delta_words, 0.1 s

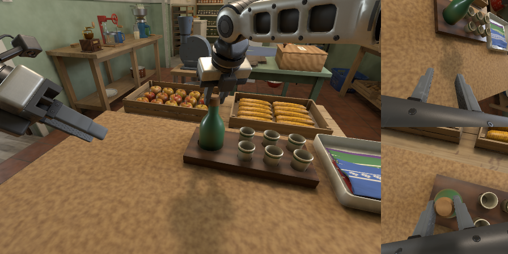R 64 207 459, -10 90 43, 98 0 21, 31. L -166 177 255, 62 74 28, 75 -45 -48, 38. Base. Head 15 33. Camera 1164, 0 54 84, 100 0 0

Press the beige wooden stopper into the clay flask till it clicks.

R down 24 near 1 tipnear 2 close 31 L down 1 away 2 tipaway 0 B500500500
